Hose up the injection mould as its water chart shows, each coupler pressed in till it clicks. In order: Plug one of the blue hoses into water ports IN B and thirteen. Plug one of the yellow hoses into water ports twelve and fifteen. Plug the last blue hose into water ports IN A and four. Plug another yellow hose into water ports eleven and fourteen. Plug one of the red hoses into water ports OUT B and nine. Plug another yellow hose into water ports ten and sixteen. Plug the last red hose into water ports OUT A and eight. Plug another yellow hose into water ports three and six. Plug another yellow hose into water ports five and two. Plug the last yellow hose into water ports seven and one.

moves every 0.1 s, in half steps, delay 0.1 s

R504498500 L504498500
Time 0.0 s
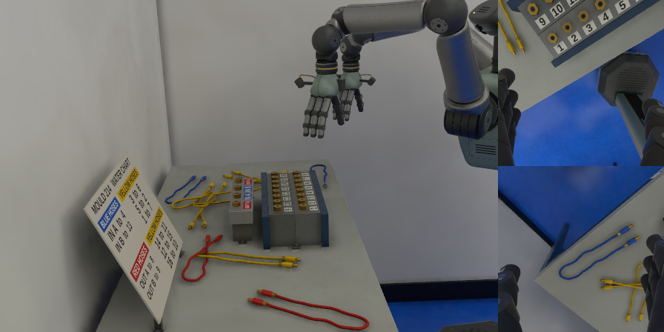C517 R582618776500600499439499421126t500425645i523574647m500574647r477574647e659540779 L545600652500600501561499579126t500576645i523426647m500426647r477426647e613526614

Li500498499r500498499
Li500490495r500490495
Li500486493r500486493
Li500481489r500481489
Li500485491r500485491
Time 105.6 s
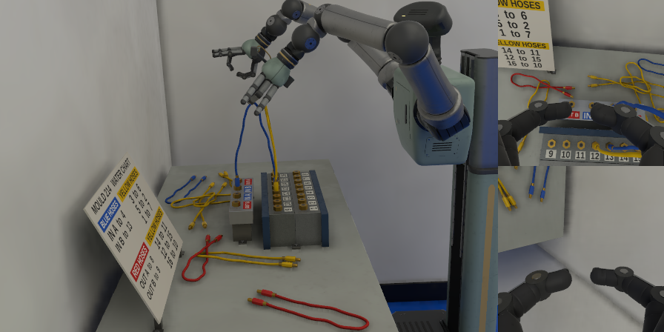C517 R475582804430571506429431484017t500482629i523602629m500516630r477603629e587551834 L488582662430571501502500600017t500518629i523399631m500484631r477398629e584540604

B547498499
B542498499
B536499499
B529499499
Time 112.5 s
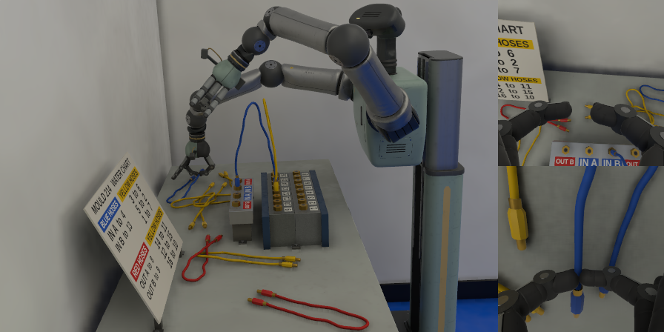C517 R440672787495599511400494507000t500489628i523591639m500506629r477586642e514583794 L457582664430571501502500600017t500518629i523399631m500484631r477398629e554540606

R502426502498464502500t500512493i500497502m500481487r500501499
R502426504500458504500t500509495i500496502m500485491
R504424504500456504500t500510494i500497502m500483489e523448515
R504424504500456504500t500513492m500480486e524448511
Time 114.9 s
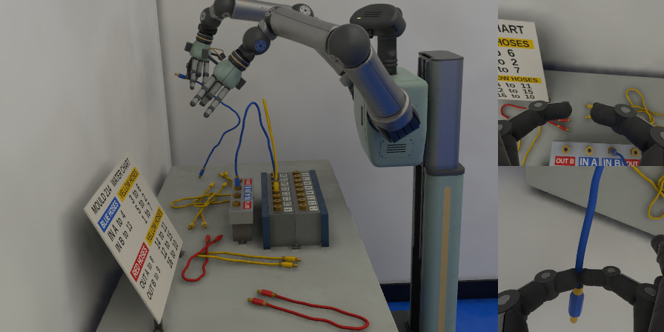C517 R439583788461592501542518411000t500490628i523577645m500506630r477587642e541535796 L458582664430571501502500600017t500518629i523399631m500484631r477398629e554540605

R506440500522452505500e505490476
R506444498522454505500e503488472
R508446492524452505500e503490470
R511450486524450503500
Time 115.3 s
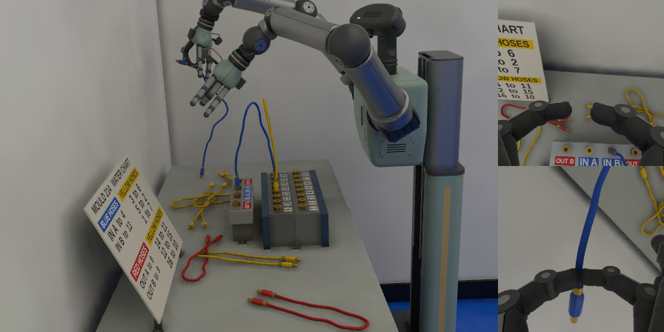C517 R440570788456590501568534435000t500490628i523577645m500505630r477587642e544531791 L458582664429571501502500600017t500518629i523399631m500484631r477398629e554540605

R513456481524452503500t500518487
R517462477526452503500
R523468471526450501500
R525474465526450501500
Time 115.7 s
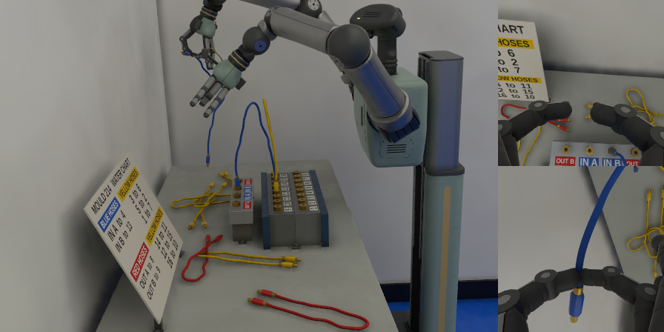C517 R443561783454589501585545472000t500490629i523577645m500505630r477587642e547528786 L458582664430571501502500600017t500518629i523399631m500484631r477398629e554541605

R525480463526452499500
R528484461526452499500e511490486
R528486457526452499500e512490490
R528488459526452499500m500473477e512490490
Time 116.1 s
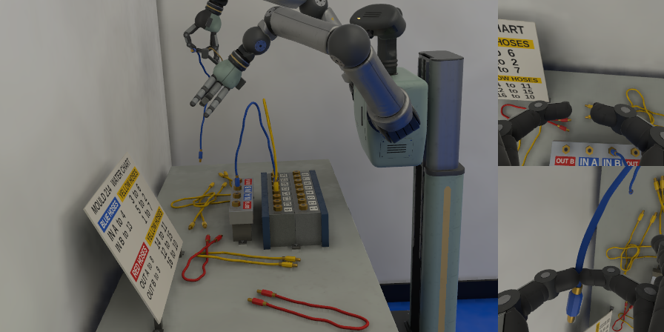C517 R448557775453588501588546513000t500489630i523577645m500506630r477587642e552524784 L458582664430571501502500600017t500518629i523399631m500484631r477398629e554541605

R530486459526452497500e513492481
R530486459524452497500
R530486457526452497500
R528488457526452499500e513492481
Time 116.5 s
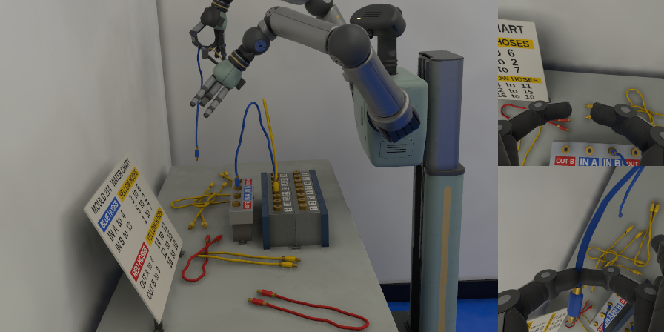C517 R454554765454589501576539552000t500489630i523577645m500506630r477587642e556522781 L458582664430571501502500600017t500518629i523399631m500484631r477398629e554541605

R528488457524452499500e511494484
R528486459524452499500e511494482
R530486459526452499500e513492475
R530488457526452497500e515490473
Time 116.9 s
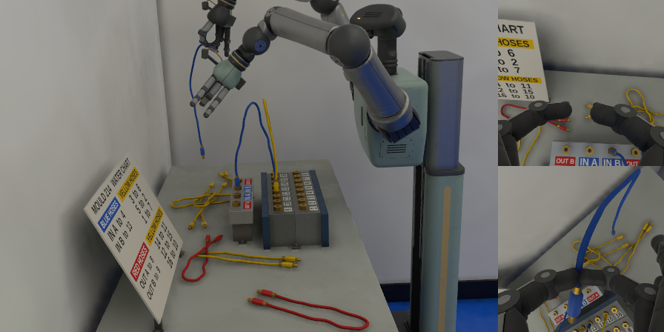C517 R459552756453588502551526582000t500489630i523577645m500506630r477587642e561519778 L458582664430571501502500600017t500518629i523399631m500484631r477398629e554541606

R528486457526452497500e515492473
R526488461524456499500e509496476
R527488463522458499500
R521490473518466499500
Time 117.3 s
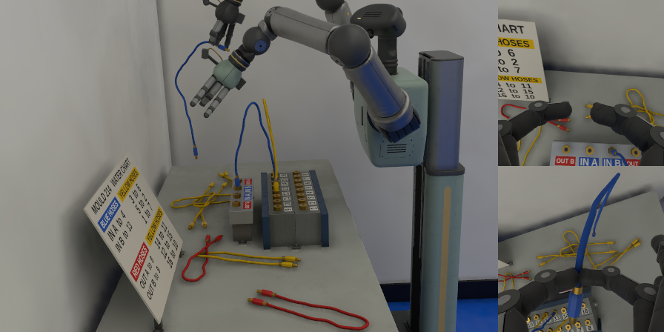C517 R465549747453588502519508598000t500489630i523577645m500505630r477587642e565517773 L458582664430571502502500600017t500518629i523399631m500484631r477398629e554540605

R515492481512478500500
R510496492506488500500
hold
hold
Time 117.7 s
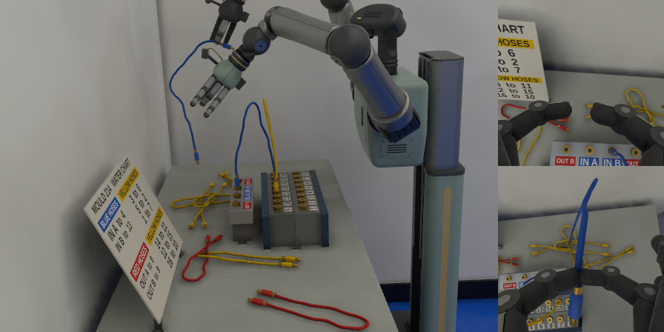C517 R468548742453588502504499600000t500489630i523577645m500505630r477587642e568516769 L458582664430571502502500600017t500518629i523399631m500484631r477398629e554541606

hold
hold
R504498504 L504498504
R504498506
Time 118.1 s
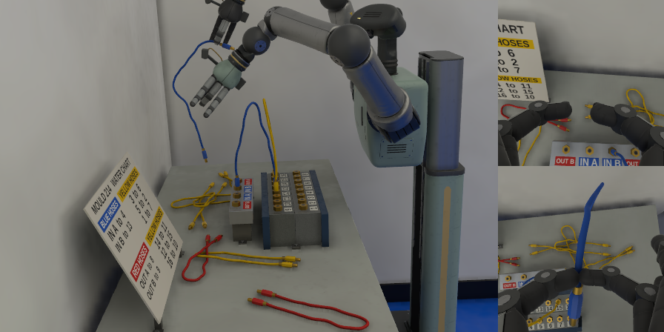C517 R468548743453588502504500600000t500489630i523577645m500505630r477587642e568516770 L458582664430571502502500600017t500518629i523399631m500484631r477398629e554541606

L502498504
hold
hold
hold
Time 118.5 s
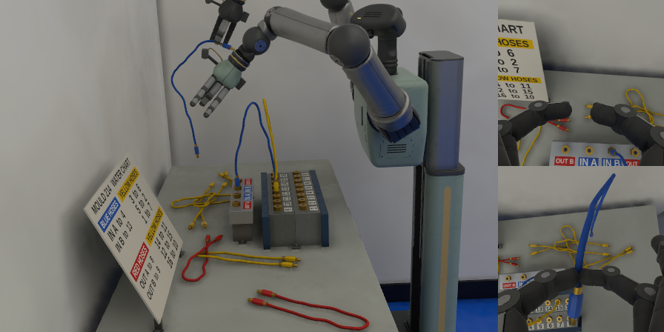C517 R468548743453588502504500600000t500489630i523577645m500505630r477587642e568516770 L458582664430571502502500600017t500518629i523399631m500484631r477398629e553540606

hold
hold
hold
hold
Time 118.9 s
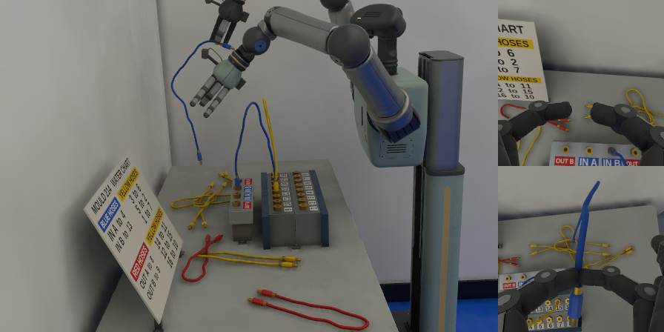C517 R468548743453588502504500600000t500489630i523577645m500505630r477587642e568516770 L458582664430571502502500600017t500518629i523399631m500484631r477398629e553540606

hold
B496497497
B488491491
B477484484
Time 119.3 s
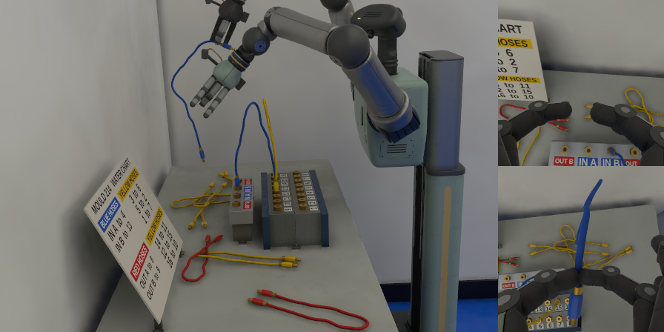C517 R468549744453588503505499600000t500489630i523577645m500505630r477587642e569516771 L458583665430571502503500600017t500518629i523399631m500484631r477398629e554540606

L512490512 B467477477
R514494511 B458471471
B452467466
B449466464
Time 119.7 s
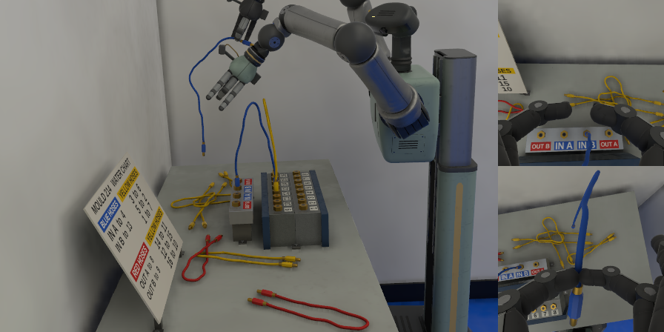C517 R488548766453588506512500599000t500489630i523577645m500505630r477587642e587516783 L471582688430571507510500599017t500518629i523399631m500484631r477398629e561540619

B448465463
B450466464
B454469467
B460474472
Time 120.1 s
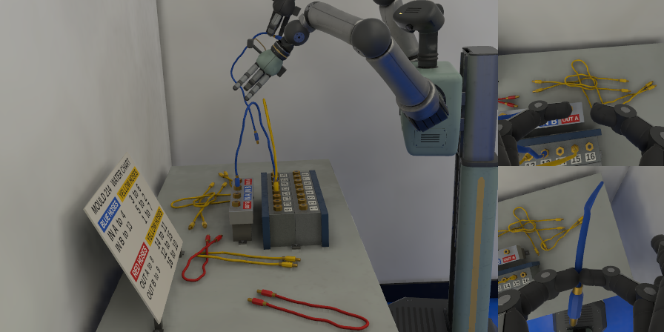C517 R517548793454588511523500597000t500489630i523577645m500505630r477587642e616516799 L492582718431571515521500598017t500518629i523399631m500484631r477398629e573540640

B470480479
B480486485
B491493493
hold
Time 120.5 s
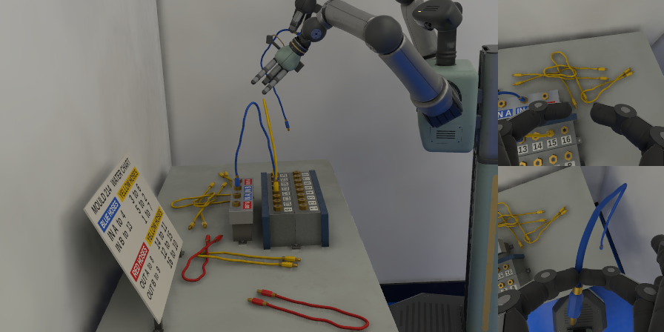C517 R534548807455588513529500596000t500489630i523577645m500505631r477587642e636517807 L505581733432571519527500596017t500518629i523399631m500484631r477398629e582540652

hold
hold
hold
hold
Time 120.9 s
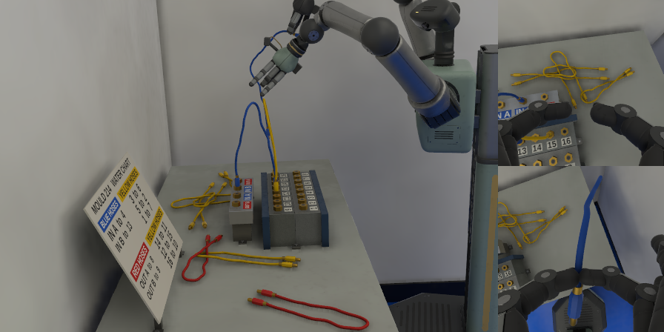C517 R532549806455588514529500596000t500489630i523577645m500505630r477587642e637517807 L503583732432571519527500596017t500518629i523399631m500484631r477398629e582540652

hold
hold
hold
hold
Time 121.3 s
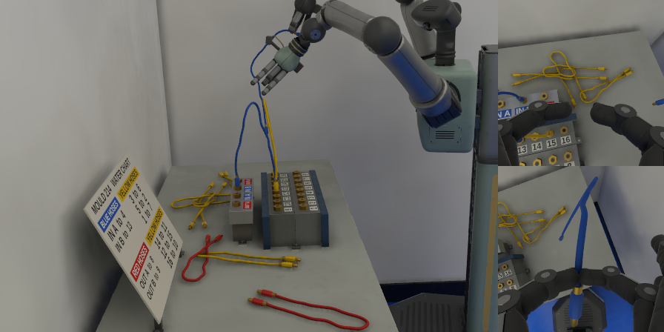C517 R533548806455588514529500596000t500489630i523577645m500505630r477587642e637516808 L504582732432571519527500596017t500518629i523399631m500484631r477398629e582540652

hold
hold
hold
R511504474 L509498474
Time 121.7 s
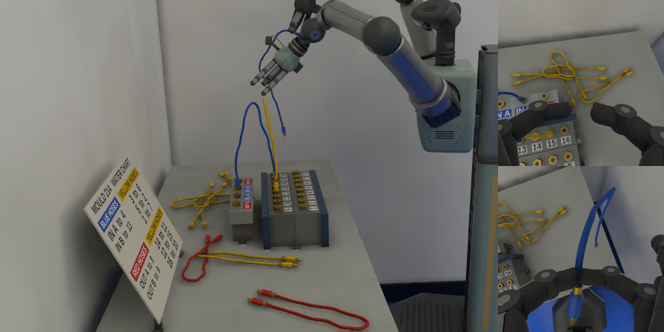C517 R533548806455588514529500596000t500489630i523577645m500505630r477587642e637516807 L504582732432571519527500596017t500518629i523399631m500484631r477398629e582540652

R518512443 L516498445
R523516419 L521498427
R526518407 L523496421498500502500
R528520405 L523498423
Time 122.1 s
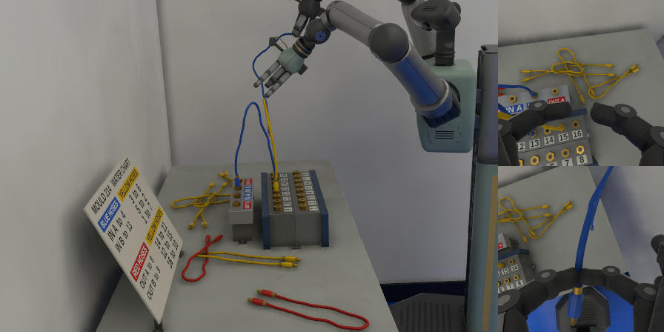C517 R537551793455588514529500596000t500489630i523577645m500505630r477587642e639516806 L507582720432571519527500596017t500518629i523399631m500484631r477398629e586544643

R526520409 L521498425
R524522411 L521498427498498500500e530530451
R526524411 L521498429496498500500
R527532413498498500500 L520498439
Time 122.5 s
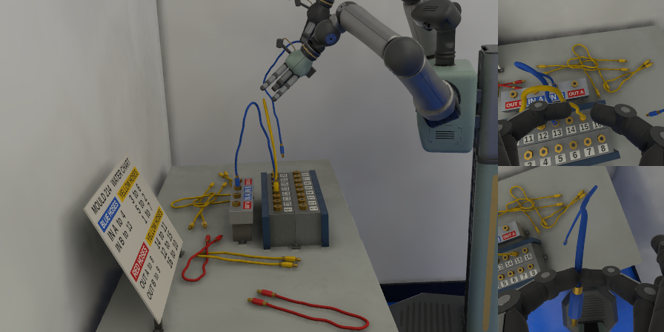C517 R542556773455588514529499596000t500489630i523577645m500505630r477587642e640516799 L512582703431570518526502596017t500518629i523399631m500484631r477398629e592552631

R521544421 L516498453
R514562439498500496500 L509498476
R506574460498500494500
R497582484498498494500
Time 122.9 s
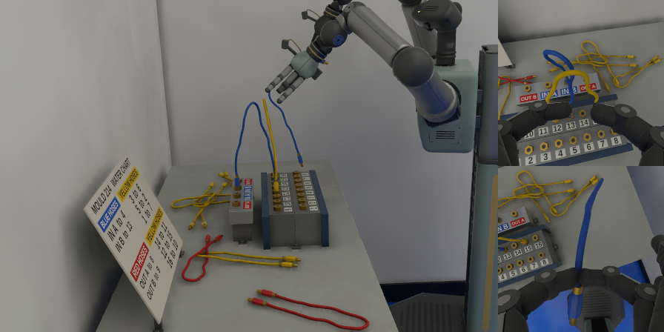C517 R546568757457589514529499596000t500489630i523577645m500505630r477587642e637517795 L514582695431570517526502596017t500518629i523399631m500484631r477398629e596558624

R494586498496498494500
R492586504496500494500
R488584508498500494500
R484588511498500492500
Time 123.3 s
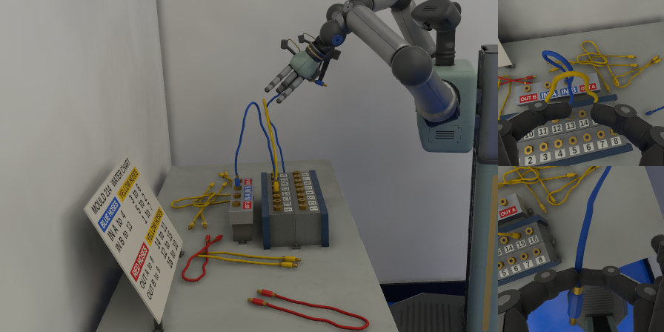C517 R544587756461591512528500596000t500489630i523577645m500505630r477587642e628520800 L514582695431571517526503597017t500518629i523399631m500484631r477398629e596557624

R481590515496500490500
R475594519496500490500
R473592523496500490500t500517487m500475480
R475592525496498488500t500514490i500498501m500479485r500501499
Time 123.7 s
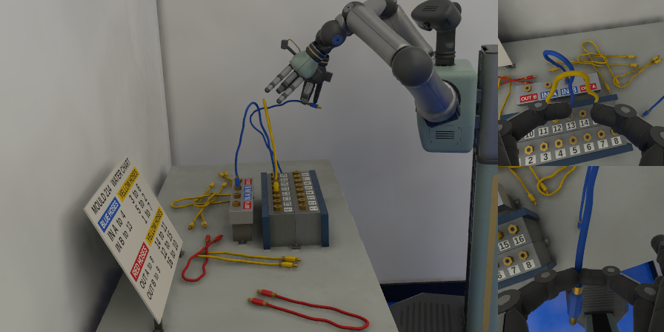C517 R538607759468594510529500596000t500489630i523577645m500505630r477587642e616527805 L514582695431571517526503597017t500518629i523399631m500484631r477398629e596558624

R477588527495498486500t500511493i500497501m500484490
R481588529497496486500t500510494i500498501m500486491
R485588531497494486500i500501500
R491588536495490484500m500485490
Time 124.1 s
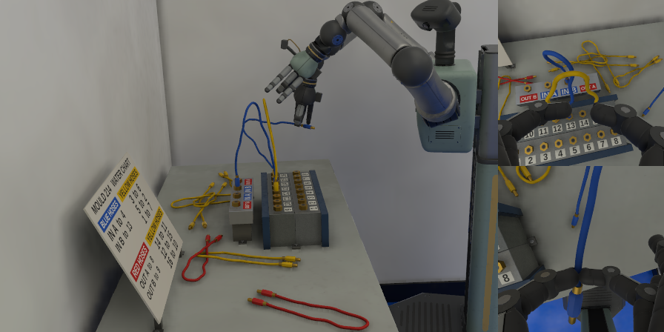C517 R533627765478597507526499596000t500489630i523575646m500506631r477583643e605537809 L514582695431571517526503597017t500518629i523399631m500484631r477398629e596558624

R498586540495490484500r500505497
R502584544495488484500
R504582546495486484500e473542519
R508574554497484486500
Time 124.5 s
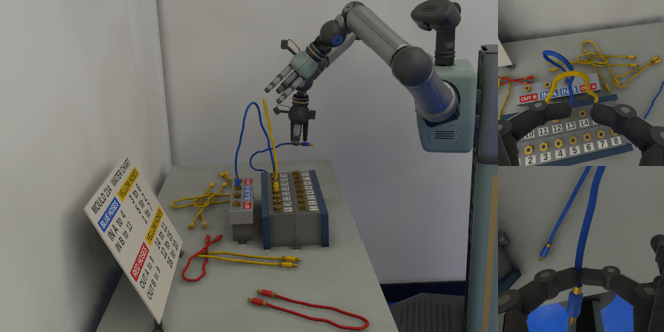C517 R532647773491600503518499598000t500489630i523577646m500506631r477586642e597547814 L514582695431571517526503597017t500518629i523399631m500484631r477398629e596558624

R510564562498482488500
R513552574498480490500e488538555
R517542581498478494500e495540568
R520530589498476498500e505536578
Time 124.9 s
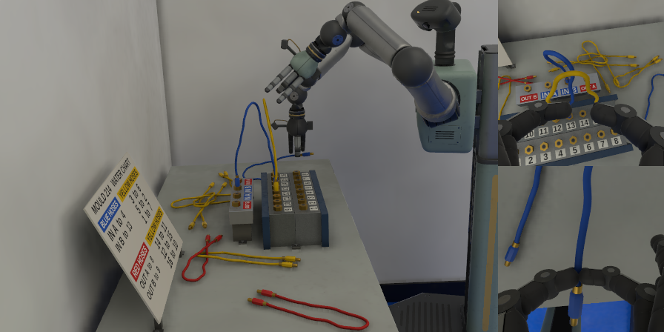C517 R534660787499600500504500600000t500489630i523577646m500506631r477588641e594554822 L514582695431571517526503597017t500518629i523399631m500484631r477398629e596558624

R522520591500474498500e513532578 L504500506
R522514591502476500500t500512492i500501499m500483488r500501499e517530573 L511506524498500494500
R522516589502476500500t500514490m500480485e523520563 L516518545496500488500
R520516589500476500500t500515489m500478483e524520557 L521526571491500482500
